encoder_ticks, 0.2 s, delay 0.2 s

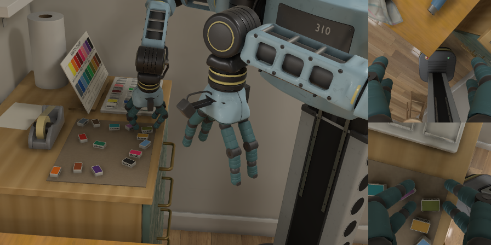R joints 91 85 -120 133 -115 86 75, 290 -368 829, -12 -28 -95, -92 39 0, 40, tips 19 -28 131, 19 28 131, -19 28 131, -19 -29 131. L joints 96 35 -84 106 -82 98 -18, 431 93 1027, 0 0 -100, 0 -100 0, 112, tips 19 66 131, 19 -66 131, -19 -66 131, -19 66 131. Torso joints 684. Base. Camera 872 551 1446, -54 -68 -49, -80 59 6
3081,3016,685,3556,737,3027,2904,40,19,-28,131,19,28,131,-19,28,131,-19,-29,131,3145,2446,1094,3254,1113,3164,1842,112,19,66,131,19,-66,131,-19,-66,131,-19,66,131,684,0,0,2048

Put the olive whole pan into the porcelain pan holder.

3073,3013,680,3553,727,3017,2911,34,19,-23,131,19,23,131,-19,23,131,-19,-24,131,3145,2446,1095,3255,1113,3164,1842,112,19,66,131,19,-66,131,-19,-66,131,-19,66,131,684,0,0,2048
